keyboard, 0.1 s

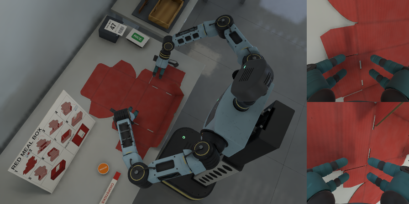R 197 1562 795, -16 88 -45, -29 -48 -83, 37, tips 19 -27 111, 19 27 111, -19 27 111, -19 -26 111. L 39 1555 514, 16 96 23, 51 -28 81, 50, tips 18 33 117, 19 -33 117, -19 -33 117, -19 33 117. Base. Camera 1594, 10 92 37, 99 -11 0

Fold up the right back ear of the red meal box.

R> a8 w7 q1 x6 thumb 0 1 0 index 0 -1 0 L> a8 s7 i2 e1 l1 x10 thumb 0 -1 -1 index 0 1 -1 middle 0 1 -1
